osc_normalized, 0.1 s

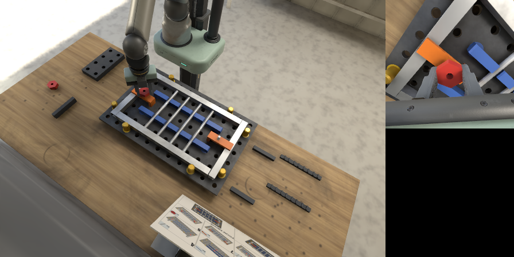R 443 128 100, 0 0 -100, -73 69 0, 37. Base. Camera 829 557 807, -44 -22 -87, -55 83 7

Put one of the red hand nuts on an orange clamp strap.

[0.000, 0.000, 0.000, -0.005, -0.003, -0.159, 0.51, 0.000, 0.000, 0.000]
